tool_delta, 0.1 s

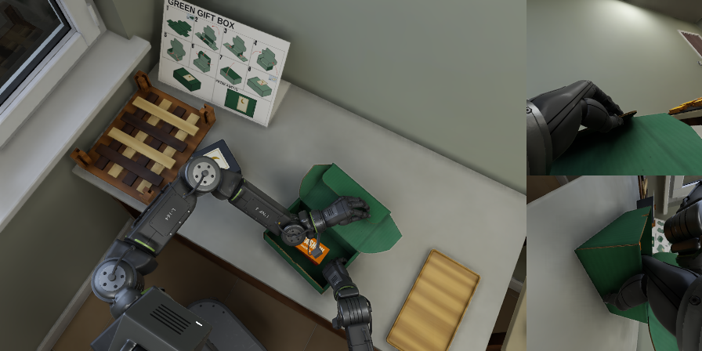R 220 1294 234, 42 82 38, -70 3 71, 4, tips 13 27 105, 21 43 105, 4 44 105, -11 43 102, -23 42 92. L 276 1151 357, 91 41 10, -35 88 -33, 0, tips 11 -31 105, 18 -40 105, 2 -46 106, -11 -47 103, -25 -45 94. Base. Camera 1316, 0 93 38, 100 0 0

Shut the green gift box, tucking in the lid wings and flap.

R500500503500500501496t503534484i495486493m500498499r502492496l502497498 L536490449499506498500t507467483i497516492m503510495r501506497l503506498 B500500500
